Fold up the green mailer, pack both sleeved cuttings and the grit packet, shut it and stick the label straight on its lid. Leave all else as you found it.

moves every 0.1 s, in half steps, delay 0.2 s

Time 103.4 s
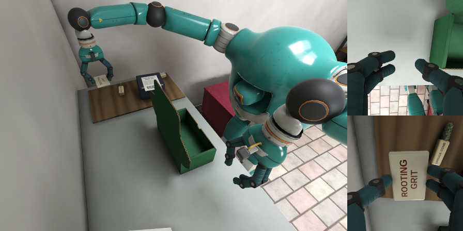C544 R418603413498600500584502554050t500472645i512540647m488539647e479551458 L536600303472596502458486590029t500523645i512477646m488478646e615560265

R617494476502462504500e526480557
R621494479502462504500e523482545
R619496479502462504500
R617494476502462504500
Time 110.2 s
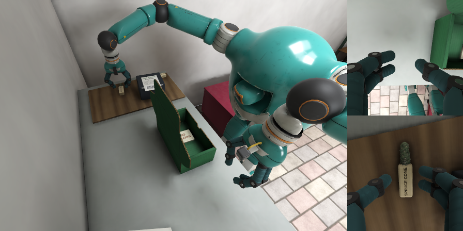C544 R431623429495598518596500528040t500471646i512528646m488528646e483553474 L536600303472596502458486590029t500523645i512477646m488478646e615560265

hold
hold
Rt500505500i500496501m500497501
Rm500496501
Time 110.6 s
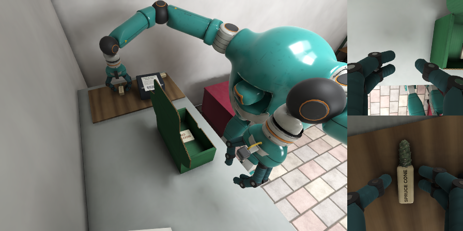C544 R431627429494598518596500528040t500471646i512528646m488528646e483554474 L536600303472596502458486590029t500523645i512477646m488478646e615560265

Rt500505500i500495500m500496500
Rt500505500i500494500m500494500
Rt500505500i500494500m500494500
Rt500505500i500495500
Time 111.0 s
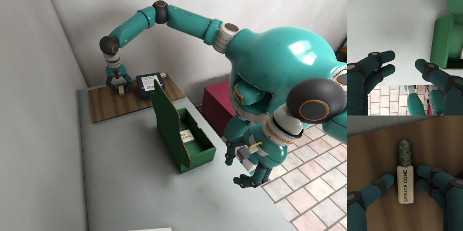C544 R431627429494598518596500528032t500475646i512524647m488525647e483554474 L536600303472596502458486590029t500523645i512477646m488478646e615560265

Rt500505500i500494500m500495500
Rt500505500i500494500m500494500
Rt500501500i500499500m500499500
Rt500504498i500497498m500497498
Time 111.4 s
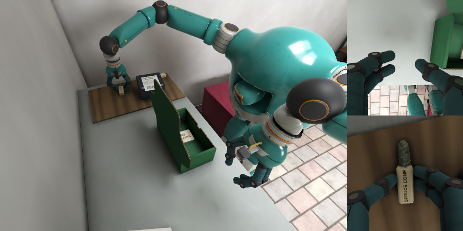C544 R431627429494598518596500528021t500480646i512519647m488519647e483554474 L536600303472596502458486590029t500523645i512477646m488478646e615560265

Rt500507497i500495498m500496498
Ri500495498
R500496500i500494499m500495499
R500480500i500494498
R500456498
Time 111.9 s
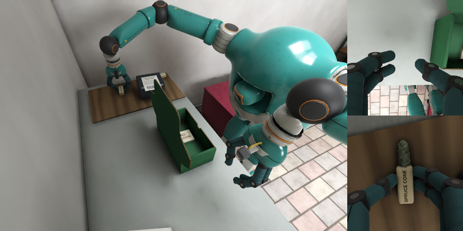C544 R431627429494598518596500528020t500481646i512518647m488518647e483554474 L536600303472596502458486590029t500523645i512477646m488478646e615560265

R502432498
R508414501
R526412503
R540422504
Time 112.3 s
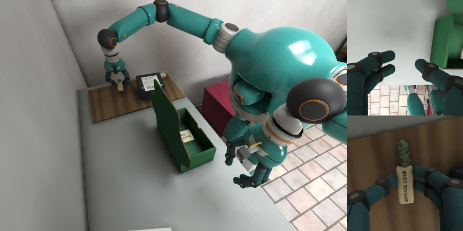C544 R431618429494598518596500528020t500481645i512518647m488518647e484551475 L536600303472596502458486590029t500523645i512477646m488478646e615560265

R528454503
R510484501
hold
hold
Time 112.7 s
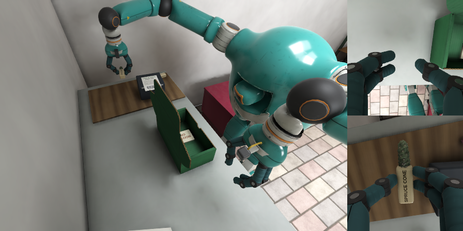C544 R437603430494598518596501529020t500481645i512518647m488518647e487547479 L536600303472596502458486590029t500523645i512477646m488478646e615560265

hold
hold
R543498476500476502500
R586494451498454504500e516486522
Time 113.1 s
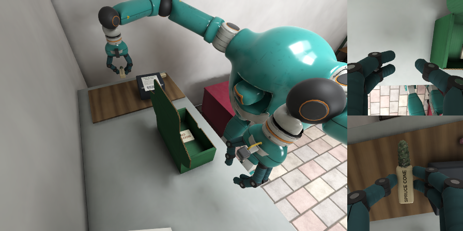C544 R437602430494598518596500528020t500481645i512518647m488518647e487547478 L536600303472596502458486590029t500523645i512477646m488478646e615560265

R605490443498444504500
R605492443498444504500
R603494443496442502500
R603492445496444502500
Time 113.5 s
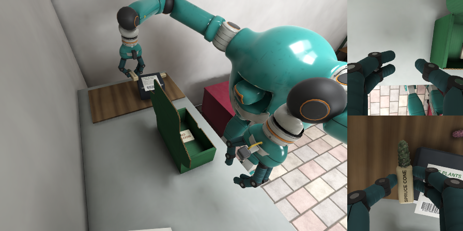C544 R454601420486598514582503558020t500481645i512518647m488518647e489545482 L536600303472596502458486590029t500523645i512477646m488478646e615559265

R603492445496444504500
R603494443498444504500e496478477
R599494436498444502500
R590494429498446502500
